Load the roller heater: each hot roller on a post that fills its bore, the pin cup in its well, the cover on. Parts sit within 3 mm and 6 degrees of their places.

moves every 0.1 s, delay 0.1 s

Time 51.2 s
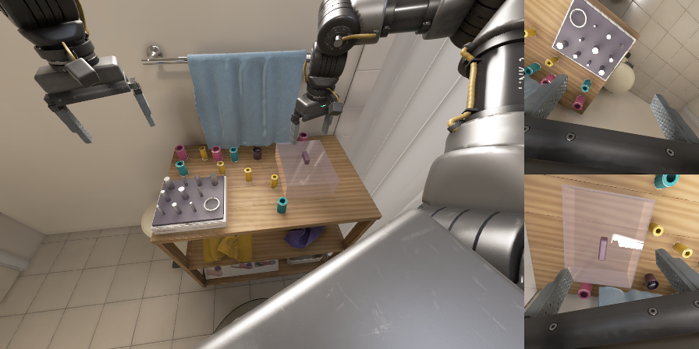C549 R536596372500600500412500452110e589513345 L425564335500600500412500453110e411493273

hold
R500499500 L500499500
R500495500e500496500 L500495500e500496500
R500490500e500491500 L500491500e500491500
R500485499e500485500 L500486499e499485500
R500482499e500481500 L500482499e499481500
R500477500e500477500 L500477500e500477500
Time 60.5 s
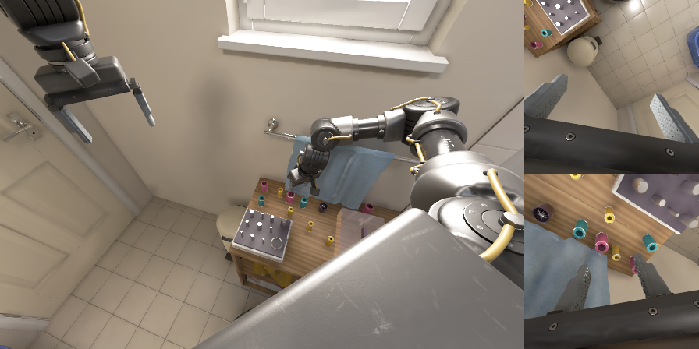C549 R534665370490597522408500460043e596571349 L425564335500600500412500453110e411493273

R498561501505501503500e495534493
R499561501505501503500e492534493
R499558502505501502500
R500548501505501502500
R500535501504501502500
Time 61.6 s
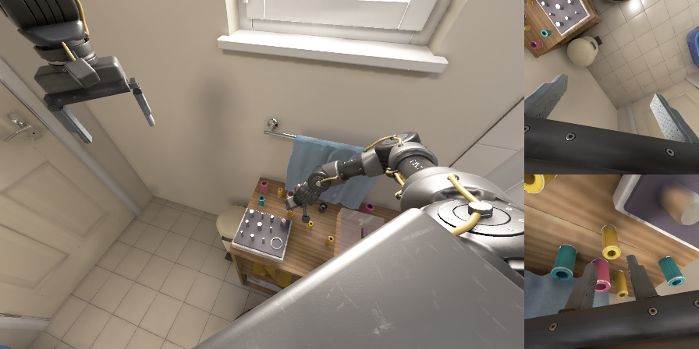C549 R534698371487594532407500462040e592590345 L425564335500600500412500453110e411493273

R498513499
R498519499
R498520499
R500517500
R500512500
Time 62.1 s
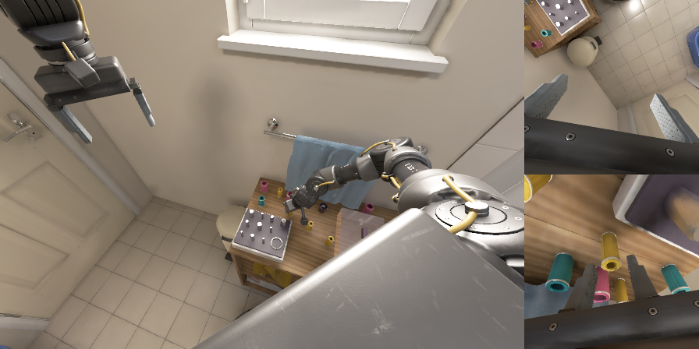C549 R533705371487594532407500462040e588595343 L425564335500600500412500453110e411493273

R501507500
hold
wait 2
R500500499500500500460
hold
hold
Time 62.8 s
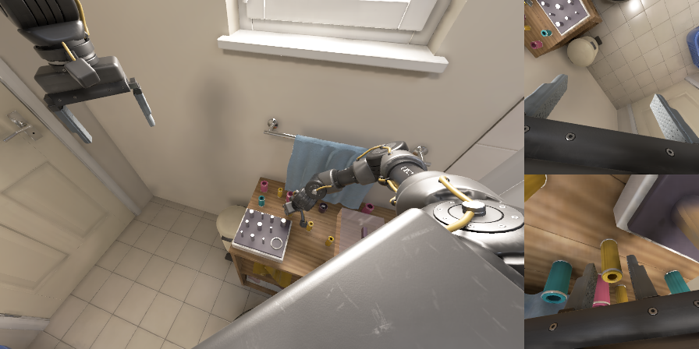C549 R533707371487594532407500462039e588597343 L425564335500600500412500453110e411493273

hold
hold
hold
R498493500
R495482499e501489506
R487470496
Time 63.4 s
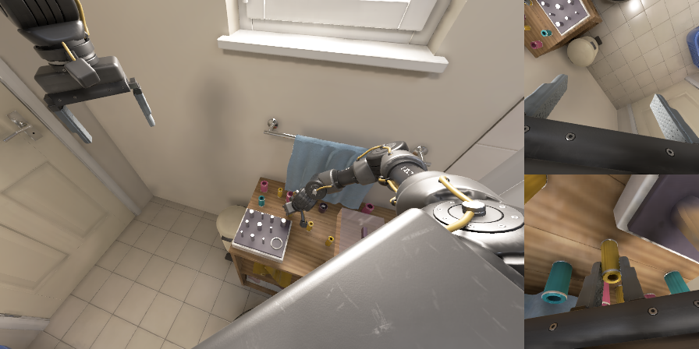C549 R533706371487594532407500462022e588595344 L425564335500600500412500453110e411493273

R477462492
R467459489
R461461488
R457464486e467491515
R455467486
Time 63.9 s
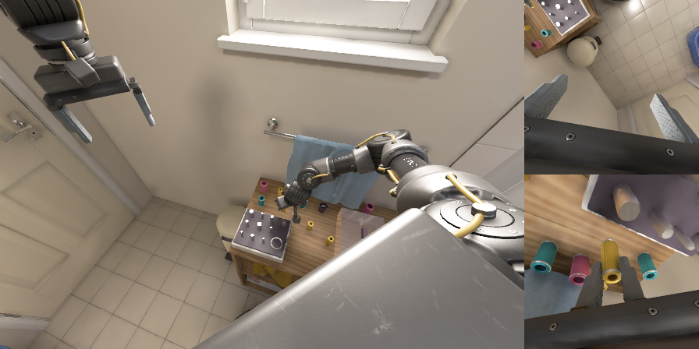C549 R519688366486594532407499462022e582589349 L425564335500600500412500453110e411493273

R456472486
R460481487
R468493490
R479505493
R489509496
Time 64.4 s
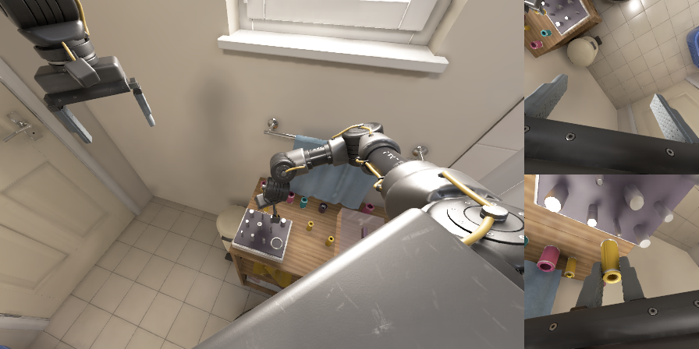C549 R501678361487594532407500462022e566589353 L425564335500600500412500453110e411493273

R496507498
hold
hold
hold
R500502499
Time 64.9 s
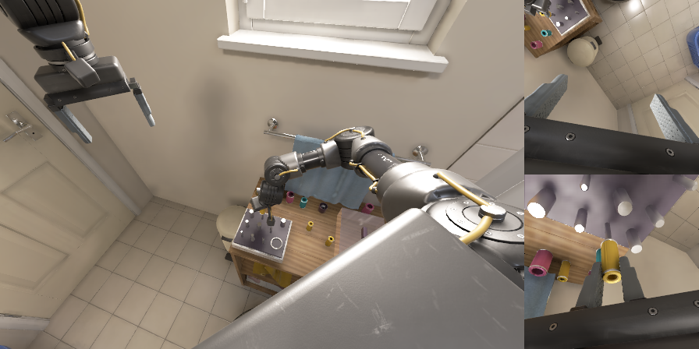C549 R499681360487594532407500462022e564590352 L425564335500600500412500453110e411493273

R500505499499500499500
R500508499
R500509500
R500513500e498504498
R500517500
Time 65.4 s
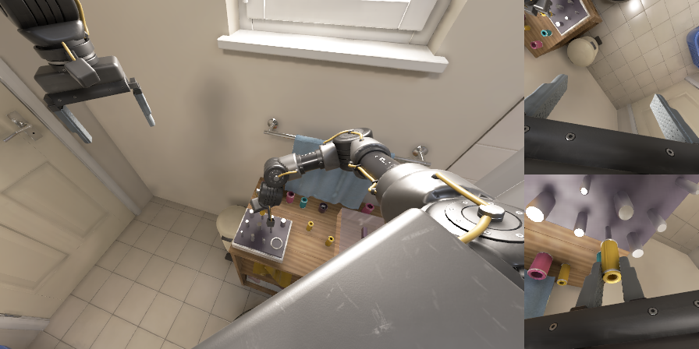C549 R499684360488594531407500462022e563592352 L425564335500600500412500453110e411493273

R500521499
R500522499
R500518500
R500514500
R500507500
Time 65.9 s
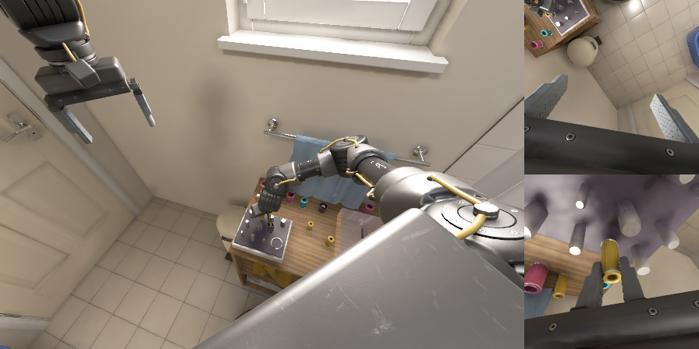C549 R499694360488594531407500462022e562597349 L425564335500600500412500453110e411493273

hold
hold
hold
R500500500500500500532
hold
hold
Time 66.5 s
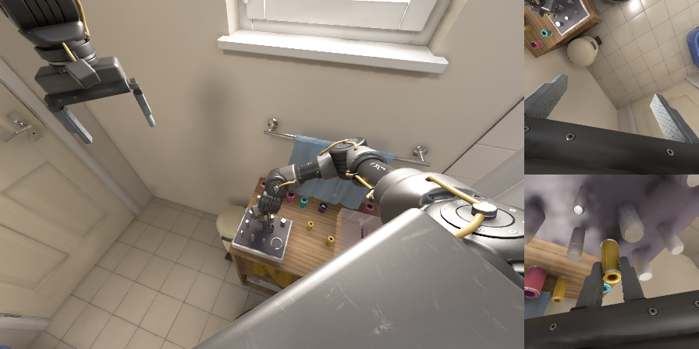C549 R499695360488594531407500462031e563598349 L425564335500600500412500453110e411493273

hold
hold
hold
R501494500
R502483501500501500500
R506473506500502500500e507483508
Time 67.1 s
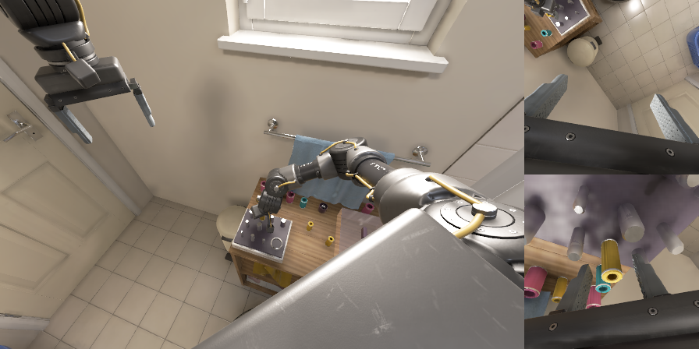C549 R499694360488594531407500462054e563596350 L425564335500600500412500453110e411493273

R512469512500504500500e512479509
R521474520500506500500e518480507
R529483526500508500500e524484503
R535494532500509500500e527488500
R539503536500511500500e527492497
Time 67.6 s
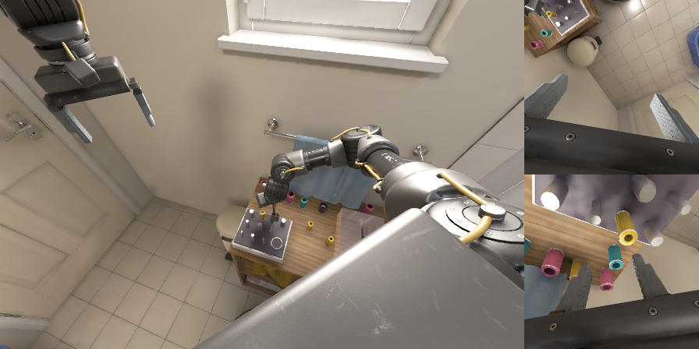C549 R508682368490594532404500471054e573588352 L425564335500600500412500453110e411493273

R541511537501511500500e524497495
R541516537501511500500e520500494
R541520536501511500500e515503494
R538522534500511500500
R531524527500508500500
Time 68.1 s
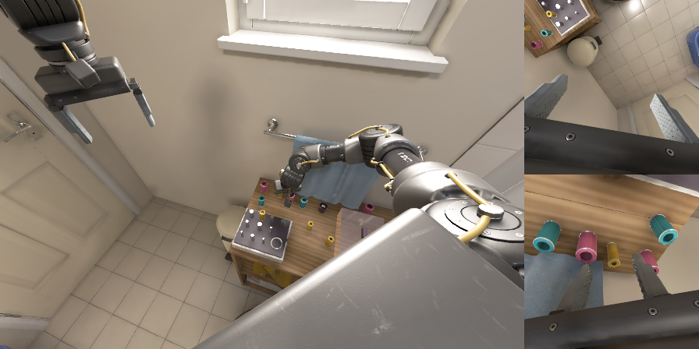C549 R528689386496594534401500489054e581588350 L425564335500600500412500453110e411493273

R520524518501505500500
R510518509501503500500
R503509503
hold
hold
